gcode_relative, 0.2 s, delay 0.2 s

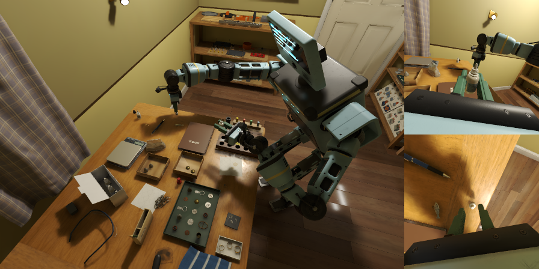R 721 -324 50, 0 0 -100, -1 -100 0, 30. L 557 4 176, 59 -81 -2, -81 -59 0, 23. Base. Camera 806 665 843, -17 -67 -72, -97 25 0

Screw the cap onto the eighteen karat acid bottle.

T2 G91 G1 X0.0 Y0.0 Z0.0 A0.0 B0.0 C0.0 S20.7
